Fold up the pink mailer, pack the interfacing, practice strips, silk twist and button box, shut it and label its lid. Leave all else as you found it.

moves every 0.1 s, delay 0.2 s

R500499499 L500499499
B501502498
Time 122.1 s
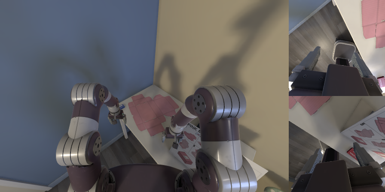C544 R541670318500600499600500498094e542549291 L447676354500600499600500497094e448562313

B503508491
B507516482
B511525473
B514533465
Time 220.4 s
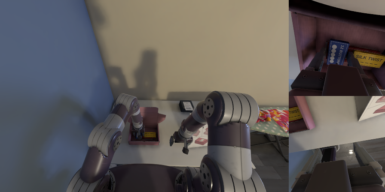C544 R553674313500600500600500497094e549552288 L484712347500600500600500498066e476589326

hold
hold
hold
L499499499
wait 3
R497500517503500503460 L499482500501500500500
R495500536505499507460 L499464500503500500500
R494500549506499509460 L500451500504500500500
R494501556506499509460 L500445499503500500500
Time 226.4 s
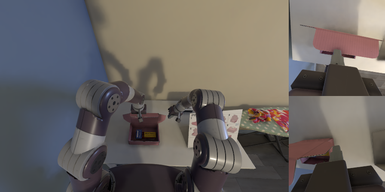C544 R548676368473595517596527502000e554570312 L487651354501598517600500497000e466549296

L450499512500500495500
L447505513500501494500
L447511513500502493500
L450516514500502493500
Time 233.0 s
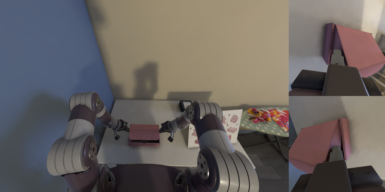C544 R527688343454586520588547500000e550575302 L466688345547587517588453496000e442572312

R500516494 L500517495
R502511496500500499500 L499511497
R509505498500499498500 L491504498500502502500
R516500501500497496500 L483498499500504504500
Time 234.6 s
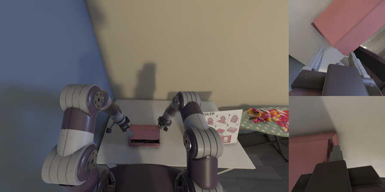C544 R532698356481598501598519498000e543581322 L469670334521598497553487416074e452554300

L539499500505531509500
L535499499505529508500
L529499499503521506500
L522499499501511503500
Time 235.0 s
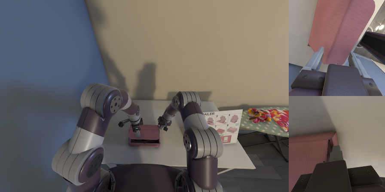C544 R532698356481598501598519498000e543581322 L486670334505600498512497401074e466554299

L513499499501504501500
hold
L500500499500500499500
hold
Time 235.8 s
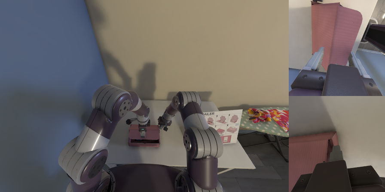C544 R531698356481598501598519498000e543581322 L494670334500600500497500400074e473556298

R498508496 L506501500505500500500
R500508499 L504503501505500500500
R500509499 L502505502505500499500
R501509499 L501510502
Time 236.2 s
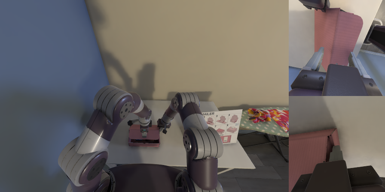C544 R530701353480598501598520497000e542582322 L497670335500600507497507400074e475556297

L501515503501500500500
L501516505
L501513506
L500512506
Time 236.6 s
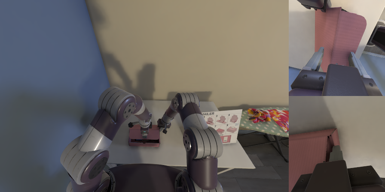C544 R530702354480598501598520497000e542583323 L497675336500599510497510401074e477558300

L501511507
L501510509
L500509511
L500508512
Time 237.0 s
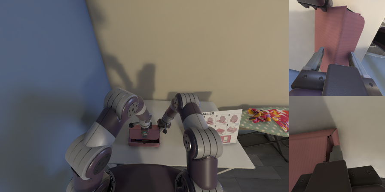C544 R530701354479598501598521497000e542583323 L497680339500600510497510401074e478562304

L500507511
L501509506500500500500
L501514499499500500500
L501520494499500500500
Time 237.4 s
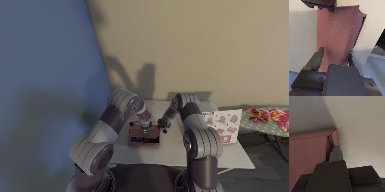C544 R530701354479598501598521497000e542583323 L497684343501600510497510400074e479566307

L500524492499500500500
L500520493499500500500
L500513494
L500509495
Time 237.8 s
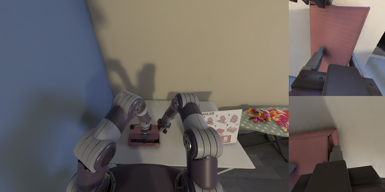C544 R530701354479598501598521497000e542583323 L497692340501600508497508400075e481571310

L500509494
L500510495497500500500
L500512496495500500518
L500513496494500500500
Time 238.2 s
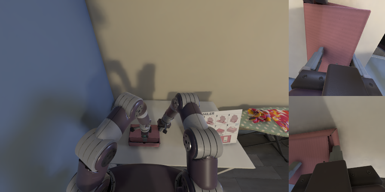C544 R530701354480598501598520497000e542583323 L497695338501600508497508400076e483573311

L500513495495500500500
L500511497496500500500
R501506499 L500510497
R501498499 L500508498498500500500
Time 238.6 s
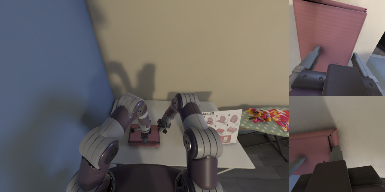C544 R530701353479598500598521497000e542583323 L497699336501600503497503400094e483577313

R502487498500501497500 L500505499
R507471494500500488500 L500503499
R511461490500500481500 L500501498
R509472493500500485500 L500493498
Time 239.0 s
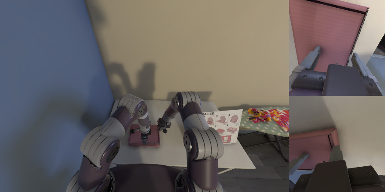C544 R531698352483599500598517496000e541580321 L497702336500600501497501400093e483579313

R504489498500500493500 L500482498498500500500
L500469499
R500499499 L499464498
L499475498
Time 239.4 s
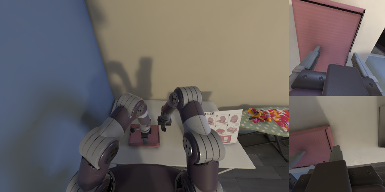C544 R534689350500600500600500497000e537570317 L497697335500600500497500400094e483576312

R500499498
L500499499
hold
hold
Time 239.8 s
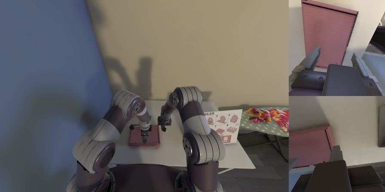C544 R534689350500600500600500497000e537570317 L497689335500600500497500400094e480569308

L499499499
R503496491500500500540 L502496509505500497460
R511491478500500500540 L508491528513500493460
R516487469500500500540 L511487540518500490460
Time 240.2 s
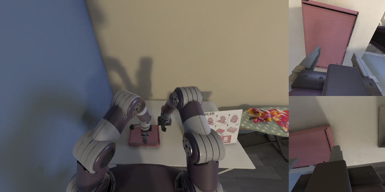C544 R534689350500600500600500497000e537570317 L497689336501600501497501400093e480569308

R517487467500500500540 L510486540518500490481
R516488469500500499540 L508487539518500490500
R515488470500500499519e505492492 L507488539518500491500e487512489
R515488470e505490497 L504491537518500492500e481526478
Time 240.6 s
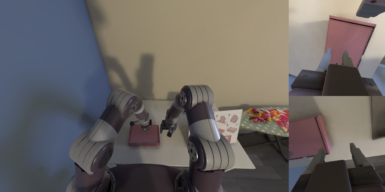C544 R540684338499600501600501497086e541563311 L501684351514596523499524403035e477567308

R514489470499499500500e505490498 L503493534518500492500e479536471
R514488471 L502494532518500492500
R516489470 L498495533519500495500
R516488469 L494494534521500498500
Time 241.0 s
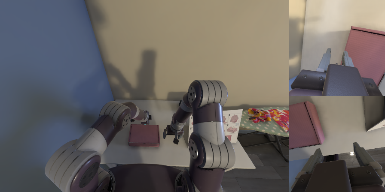C544 R546679326500600500600500498094e545555306 L504681367524585546503547412035e471576301

R515489471e506493487 L491494536523500499500e496522503
R509493481 L486494540528499499500
R504497493e503497497 L483493543533499500500e503518526
L477495539534497503500e503523530
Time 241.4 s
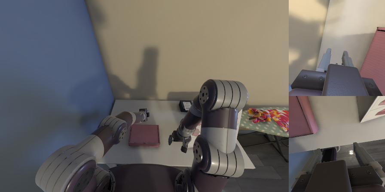C544 R552675315500600500600500498094e549551299 L501680383527567569505571430035e466592297

L476496532532497504500e502532527
L475501524532496504500
R499499498 L475504517531496504500
L476509511525496503500
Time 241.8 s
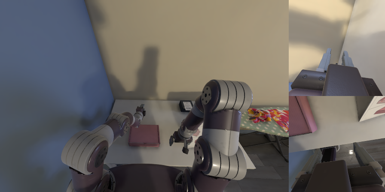C544 R553674313500600500600500498094e550548297 L493677398523530592503595468035e467600307

L478513506517497502500
L486509502509498501500
L494503499
L499499498501500500500
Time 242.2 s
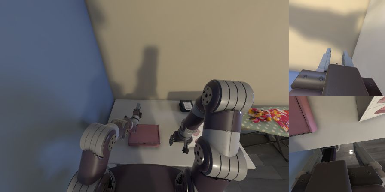C544 R553674313500600500600500498094e550548296 L484681403519503598500600497035e464619312

hold
hold
B500500499
B502497492
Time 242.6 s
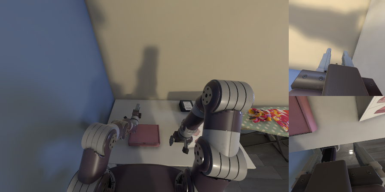C544 R553674313500600500600500498094e550548296 L483681403518500598500600500035e464622313

B505493479
B509487465
B512482451
B514478440
